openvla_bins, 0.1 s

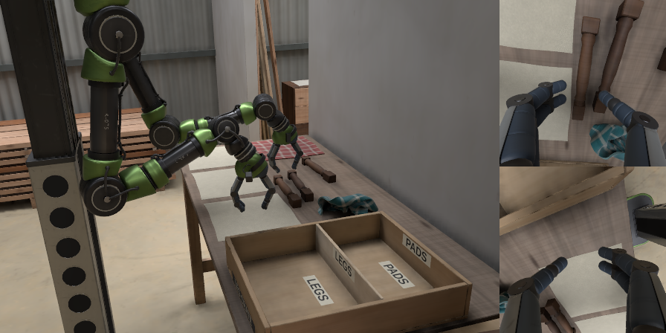R 10 108 1305, 4 94 35, -100 4 2, 46, tips 0 -32 146, 12 31 146, -12 31 146. L 127 0 1639, 4 93 35, 96 -13 23, 48, tips 0 33 146, 12 -32 147, -12 -32 147. Base. Camera 685, -4 -94 -35

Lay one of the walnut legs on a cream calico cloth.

128 130 128 128 128 128 93 128 128 128 128 128 128 128 128 128 128 130 128 128 128 128 97 128 128 128 128 128 128 128 128 128 128 128 128
